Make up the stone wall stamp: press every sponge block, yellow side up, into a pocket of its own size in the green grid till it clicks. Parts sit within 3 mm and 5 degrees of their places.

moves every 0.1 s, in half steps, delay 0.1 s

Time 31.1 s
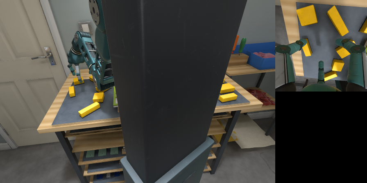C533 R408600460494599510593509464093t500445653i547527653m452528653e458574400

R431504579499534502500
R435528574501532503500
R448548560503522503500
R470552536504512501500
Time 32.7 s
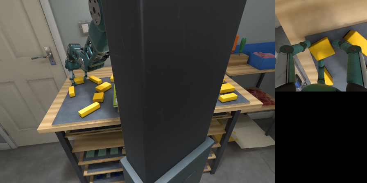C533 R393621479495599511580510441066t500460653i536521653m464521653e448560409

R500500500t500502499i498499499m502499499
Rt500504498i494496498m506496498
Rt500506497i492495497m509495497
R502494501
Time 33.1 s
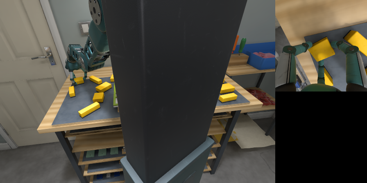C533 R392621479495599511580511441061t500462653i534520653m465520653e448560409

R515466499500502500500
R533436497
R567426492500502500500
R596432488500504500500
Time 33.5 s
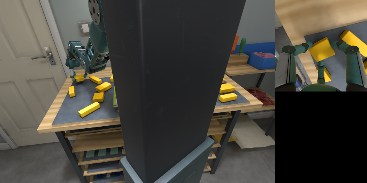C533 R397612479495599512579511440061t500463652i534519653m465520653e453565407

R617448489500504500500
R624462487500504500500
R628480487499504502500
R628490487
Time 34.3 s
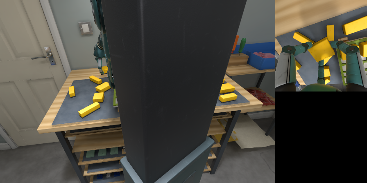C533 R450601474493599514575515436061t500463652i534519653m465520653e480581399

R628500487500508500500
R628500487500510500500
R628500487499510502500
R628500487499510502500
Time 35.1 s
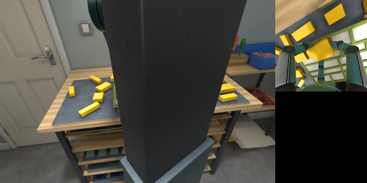C533 R505601469491598516563518425061t500463652i534519653m465520653e504582394

R564530493500510500500
R527538497
R504528499
hold
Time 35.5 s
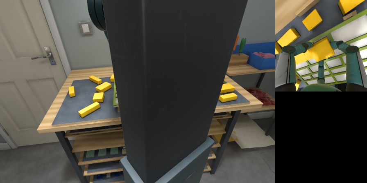C533 R517607468491598516559518421061t500463652i534519653m465520653e506583391

hold
hold
R500508500504502499500
R497516501506504500500
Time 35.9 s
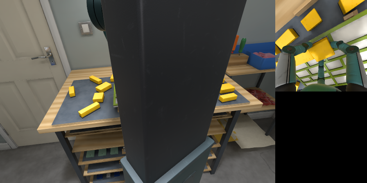C533 R517608468491598517559519421061t500463652i534519653m465520653e506583390

R497514501
R500510500502500501500
R503506497
R506504496
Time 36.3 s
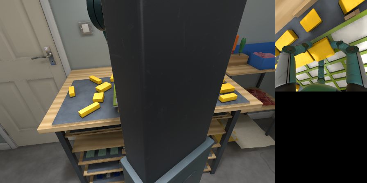C533 R517611468491598519558521421061t500463652i534519653m465520653e505584389

R501504496502502494500
R495506496502502488500
R494504498502500490500
R496502499499500496500
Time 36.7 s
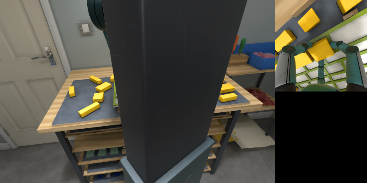C533 R517612467496598521558519421060t500462652i533519652m466520653e503585387

hold
hold
Rt500504499i495498499m505496498
R499500497501500498500t500502500i498499500m502499500
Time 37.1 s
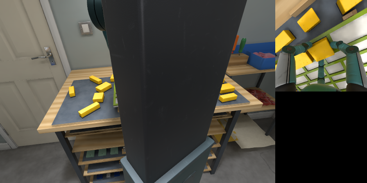C533 R517612467497598520558518421060t500462652i533519652m466520653e503585387

Rt500499500i501500500m499500500
Rt500499500i501501500m499501500
Rt500498500i502501500m498501500
R500496500t500498500i502501500m498501500
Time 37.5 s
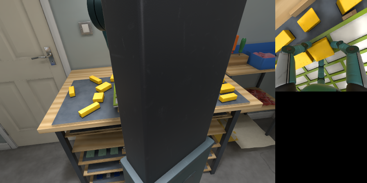C533 R517612467498598521558518421063t500460653i534520653m465520653e503586387

R500474500t500498500i503501500m498501500
R501452504499500502500
R508460518t500499500
R516480533
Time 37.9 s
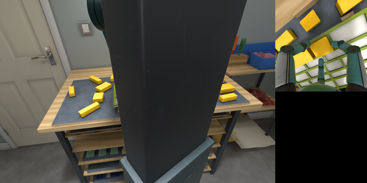C533 R517605468497598521558518421068t500458653i537521653m463521653e505584391

R521498548
R521506552
R513514535
R505516510
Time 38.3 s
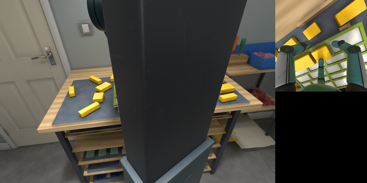C533 R521605477497598520558518421068t500458653i537521653m463521653e508579398

R501512498
R501510498
hold
Rm498501501
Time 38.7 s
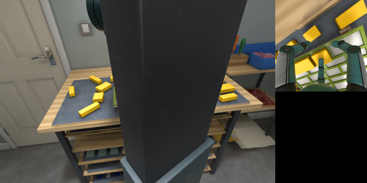C533 R521606478497598520558518421067t500458653i537521653m464521652e508579397

R497506501t500497500i502501500m496502502
R476492496501494498500m496503502
R447478487499486496500i502501500m495503502
R414478479500478494500m497501500
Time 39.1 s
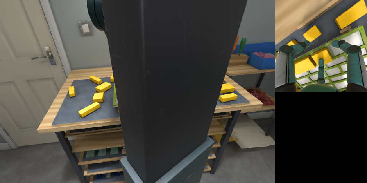C533 R518605477497598519561517422073t500455653i538522653m461523653e506580397

R389490472498470493500m500500499
R377498470496466494500m501499499
R376500472494464494500
R378500473494462494500
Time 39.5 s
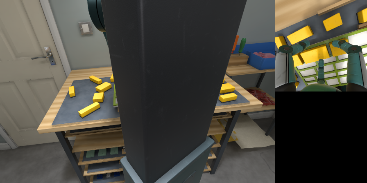C533 R494603471498599517577512437074t500455653i539522653m460523653e496583395

R379500471493460495500
R379500471493460495500
R378500473493460495500
R378500473493460495500
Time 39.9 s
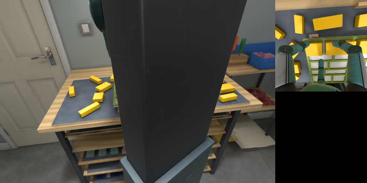C533 R468603465499599512592506462074t500455653i539522653m461523653e486582396

R378500473493460495500
R378500473492460497500
R377500470492458497500
R379500471494460498500
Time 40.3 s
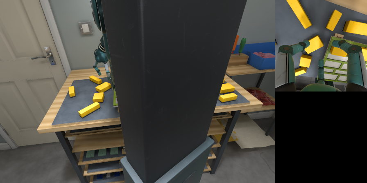C533 R442603459500600507600501491074t500455653i539522653m461523653e474579399

R378502473494462500500
R378506473494464500500
R381512472496466501500
R388518474496470501500
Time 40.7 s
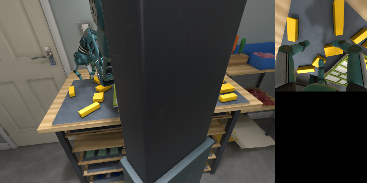C533 R416604452501600502598499520074t500455653i539522653m461523653e460573402

R400524477496474501500
R430526483497482501500
R458526491499490502500
R482516498501496503500
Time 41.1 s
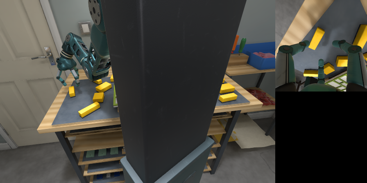C533 R397609447501600500593499536074t500455653i539522653m461523653e451568403

R496506499
hold
hold
hold
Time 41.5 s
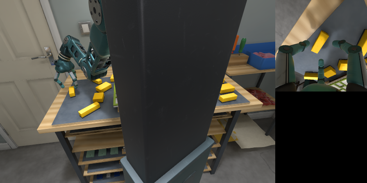C533 R395611447500600500593500537074t500455653i539522653m461523653e451568403

R499526502t500503500i498499500m502499500
R499550502t500509500i493496500m507496500
R502546501t500512500i490494500m510494500
R502528501t500513500i489494500m511494500
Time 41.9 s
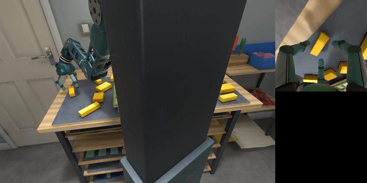C533 R395617447501600500593500537064t500461653i535520653m464521653e452569402

R500512500t500513500i489494500m511494500
Rt500513500i489494500m511494500
R500500500500498500500t500507500m511494500
R500500500t500503499i497499499
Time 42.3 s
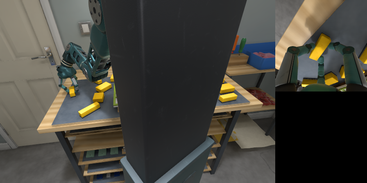C533 R395620447500600500593500537041t500472654i525515654m474515654e452569402

Rt500507497i494496497m505497497
R502496501500502500500t500511496i491495496m507496496
R519466500500506500500t500510496i493495497m506496496
R542434500502514501500
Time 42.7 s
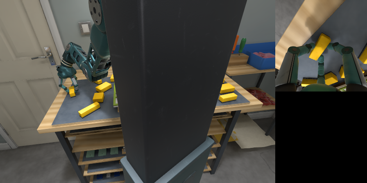C533 R396619447500600500593500537039t500472654i523514653m476514653e453570402

R577426500503528503500m506496497
R606436500503540503500
R625454501504550501500
R633470502506560502500i494495498m506495498
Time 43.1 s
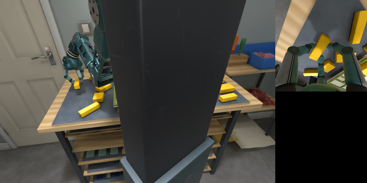C533 R414604448498600503599501515039t500472653i523514653m476514653e464578397

R636484500507566505500t500510497i494495498m506495498
R636494500506570506500i494495498m505495498
R638498501505572508500i494495498m506495498
R638500501505574510500i495494497m505495497
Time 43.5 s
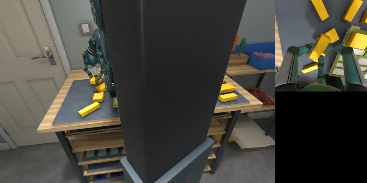C533 R443601448496600509594507466039t500472653i523514653m476514653e479587387

R638502501505576510500i495494497m505495497
R638502501505578510500i495494498m505495498
R638500501502578511500i495494498m505495498
R638502501502576513500i495494498m505495498
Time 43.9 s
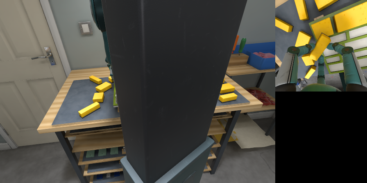C533 R472601449493599515561516422039t500472653i523514653m476514652e488591376

R633508502502570511500i495494498m505494498
R620514503503560510500i495494498m505494498
R585526501500540506500i495494498m505494498
R547534500499522502500i495494498m504494498
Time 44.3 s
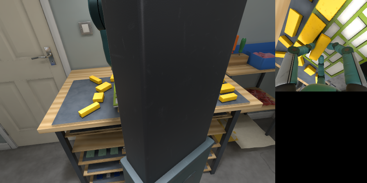C533 R498603449492598520517521404039t500472653i523514653m476514652e493592371

R519526500500510500500i495494498m504494498
R506510500i496494497m504494498
Ri496494497m504494498
Ri496494497m504494498
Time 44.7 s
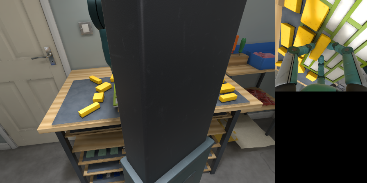C533 R502607449492598520511521403039t500472653i523514652m476514652e493592369

Ri496494498m504494498
Ri496494498m504494498
R500502500i496494498m504494498
R502508501504500499500i496494498m504494498
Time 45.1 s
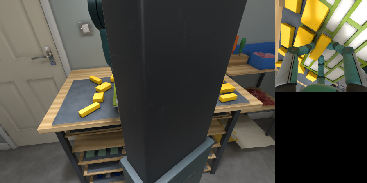C533 R502607449493598520511521403039t500472653i523514652m476514652e493592369

R502514501509502499500i496494498m504494498
R502514501i496494498m504494498
R501512498i496494498m504494498
R503506497i496494498m504494498
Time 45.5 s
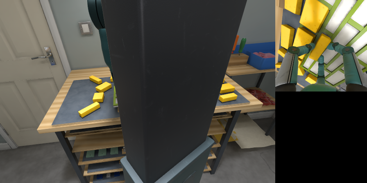C533 R503610450493597524510524404039t500472653i523514652m476514652e492593365

R506504496i496494498m504494498
R501504496502500494500i496494498m504494498
R498506499502502490500i496494498m504494498
R498506499i496494498m504494498
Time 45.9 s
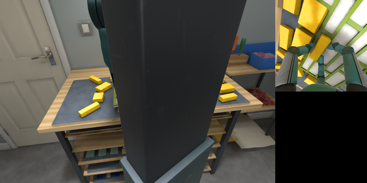C533 R503611449497597525510525404039t500472653i523514652m476514652e491593363

Ri496494498m504494498
Rt500511496i496494498m503494498
Ri496494498m503494498
Rt500508497i497496499m503495499
Rt500503500i499499500m501498500
R499502497501500498500t500499500i501500500m499500500
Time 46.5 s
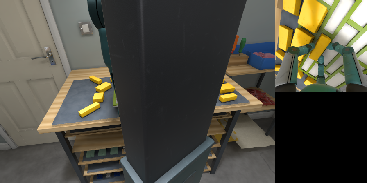C533 R503611449497597525510525404039t500471653i523514652m476514652e491593363

Rt500499500i501501500m499501500
Rt500499500i502501500m498501500
R500500500t500499500i503502500m497502500
R500496500t500497499i503502500m497502500
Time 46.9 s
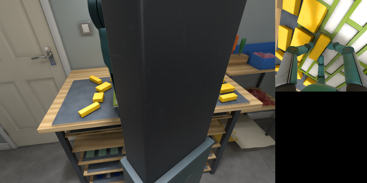C533 R503611449498597525511525404043t500468654i525514652m475515652e490593363

R500478500i502501500m498501500
R501462503499500502500
R500468513
R497484526t500501500
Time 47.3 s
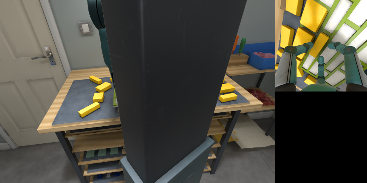C533 R503606449498597525510525404048t500465653i527516652m472516652e492592367

R493498536i501500500
R493504538t500502499
R496512524
R497516508
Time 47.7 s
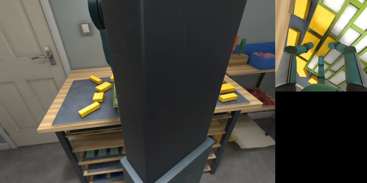C533 R502606456497597524510525404048t500467653i528516652m472516652e492591372

R500512500
hold
Rm499501501
hold
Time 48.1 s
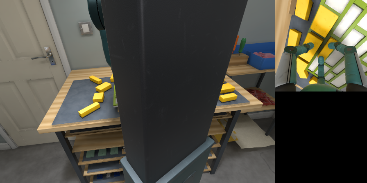C533 R502607457497597525510525404047t500468652i528516652m473516652e492591372

R505506498t500496500i504502501m495503501
R524490494497502501500t500491500i510506501m489506501
R550474486496506501500t500486500i517510500m482510500
R582474479496508501500t500484501i518510500m482511500
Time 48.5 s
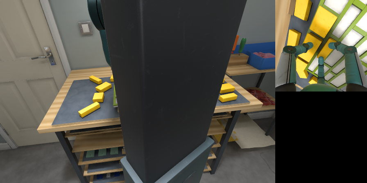C533 R505605456497597524509524403061t500461652i533519653m466520653e494591374

R609490469493508502500t500483501i515509500m485509500
R621498465489506500500t500486500i511506500m490506500
R623500466488504498500
R622500470488500498500
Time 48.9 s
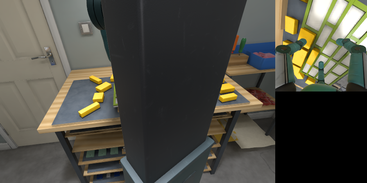C533 R528603449498598518504518402101t500441653i551530653m449530653e504589378

R620500469488498498500
R620500467488498498500
R620502467488496498500
R620506467488496498500
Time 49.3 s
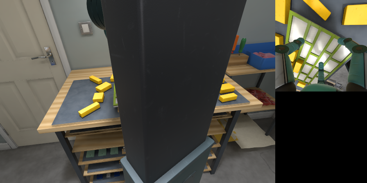C533 R554603443498600510506510401105t500439653i553530652m447530653e518583382

R620510467489498496500
R611518470491500497500
R597524473492500497500
R571526481
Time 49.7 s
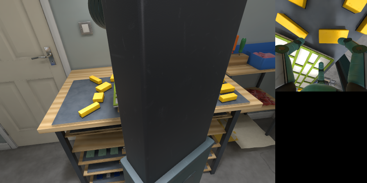C533 R579606436499600502507502400105t500439653i553530652m447530653e532575383

R543524488498502499500
R519516494499502497500
R504506499499500497500
hold
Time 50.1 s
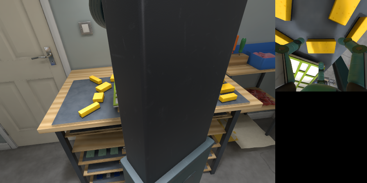C533 R587611433500600500507500400105t500439653i553530652m447530653e535573383

hold
hold
R497526501t500505500i498499500m502499500
R497548501t500510500i493496500m507496500
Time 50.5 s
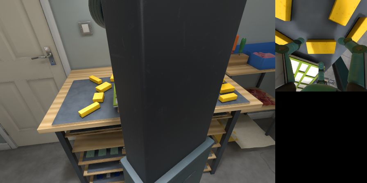C533 R587611434500600500507500400105t500439653i553530652m447530653e534574383

R497546501t500512500i490494500m510494500
R500528500i490494500m510494500
Rt500505500i490494500m510494500
Rt500508500i490494500m510494500
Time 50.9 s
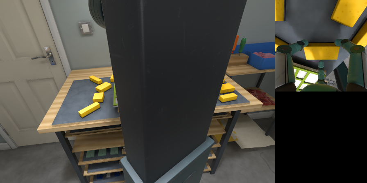C533 R587620434500600500507500400081t500452653i542524652m458524653e533575382

R500500500t500512500i490494500m510494500
Rt500512500i501500500m500500499
Rt500501499i498499499m504498499
R497496501t500503498i494496498m508495498
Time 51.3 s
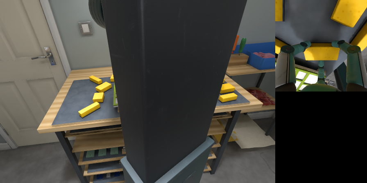C533 R587619434500600500507500400071t500459653i537522653m459524653e533575382

R488468510500494500500t500503498i492496498m510494498
R472440524502484501500
R447434547504466501500
R425446566504450501500
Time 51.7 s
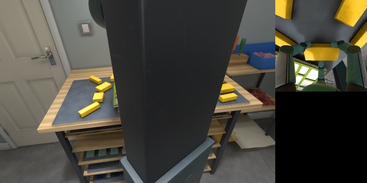C533 R583611437500600501515501401069t500458652i535520652m460523652e533574385

R412468579506438502500
R406488583506430502500
R404496584508428503500
R404498582508430501500
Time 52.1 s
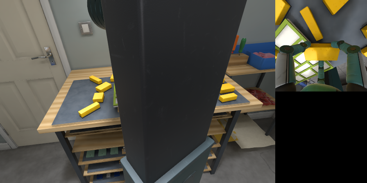C533 R563605454498600504559504419069t500458652i535520652m460523652e529570396

R409500580508436501500
R418502573508446501500
R438502554506460500500
R457502536504476499500
